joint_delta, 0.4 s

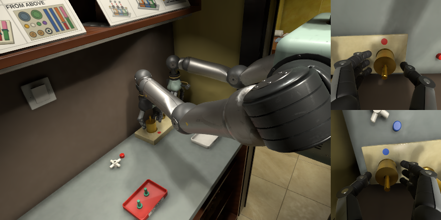R joints 54 0 6 44 -41 -100 -59, 717 -217 79, -1 -2 -100, -9 100 -2, 72, tips 0 -43 145, 23 42 147, 0 46 147, -23 41 147. L joints 53 -15 -9 44 -10 -99 -63, 694 17 83, -2 0 -100, 1 100 0, 72, tips 0 43 145, 23 -41 147, 0 -46 147, -23 -41 147. Torso joints 810. Base. Camera 13 564 664, 62 -60 -51, -73 -68 -9

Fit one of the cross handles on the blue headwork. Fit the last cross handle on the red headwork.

R526504519467406497383502t500497500i500502500m500499500r500502500 L510501527498403489389500t500503500i500498500m500503500r500498500 B500500500
